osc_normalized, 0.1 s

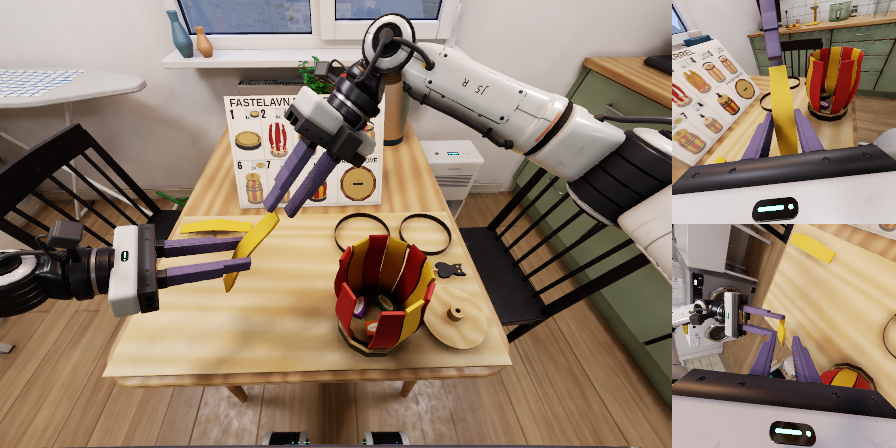R 440 87 251, -30 60 -74, 34 -66 -67, 30. L 399 166 174, 42 -83 -38, -89 -45 0, 38. Base. Head 0 49. Camera 148 0 538, 66 0 -75, 0 -100 0

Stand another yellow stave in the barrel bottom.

[-0.017, 0.028, -0.030, 0.000, 0.000, 0.000, 0.53, 0.000, 0.000, 0.000, 0.000, 0.000, 0.000, 0.56, 0.000, 0.000, 0.000, 0.000, 0.000]
